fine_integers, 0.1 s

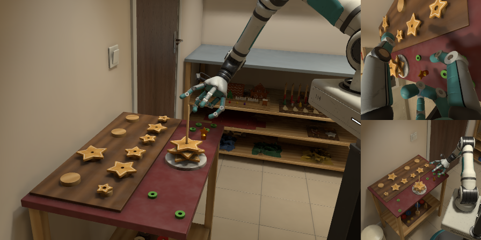R 413 -430 94, 58 40 -71, -80 17 -57, 90, tips 0 -93 146, 43 -14 146, -13 -17 93, -27 36 147, -86 -28 147. Base. Camera 684 790 566, -14 -91 -38, -99 14 4
41258,-43028,9429,-16365,17025,-1628,8997,0,-9302,14556,4259,-1352,14629,-1278,-1682,9344,-2664,3604,14680,-8552,-2785,14665,0,0,0

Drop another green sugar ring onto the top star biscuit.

40910,-45330,6675,-16324,17843,-1866,9009,0,-9307,14552,4270,-1347,14622,-1285,-1684,9317,-2737,3679,14749,-8546,-2789,14668,1,-2,0
